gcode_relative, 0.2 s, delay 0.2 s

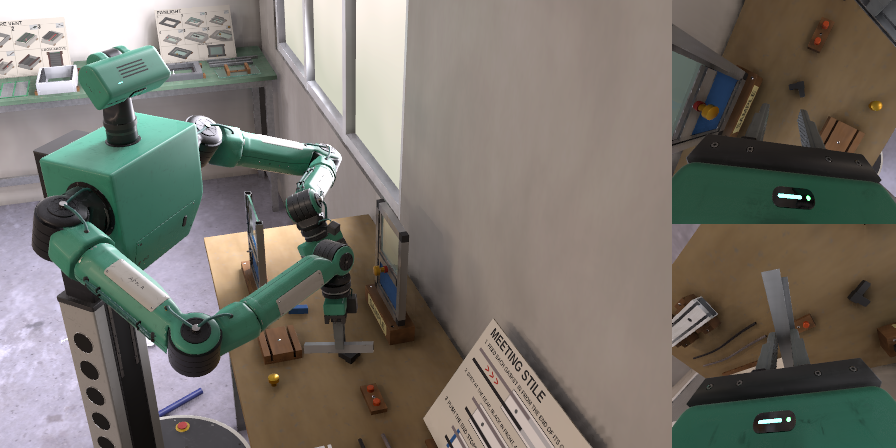R 607 -1 181, 13 -13 -98, -32 93 -17, 19. L 509 192 205, 46 -7 -88, -53 -82 -21, 42. Base. Camera 1169 -1201 1253, -37 78 -50, 91 42 -1

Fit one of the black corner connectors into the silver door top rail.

T1 G91 G1 X0.0 Y0.0 Z0.0 A0.0 B0.0 C0.0 S0.5
T2 G91 G1 X1.5 Y-9.8 Z-44.2 A-3.7 B1.1 C5.6 S42.4
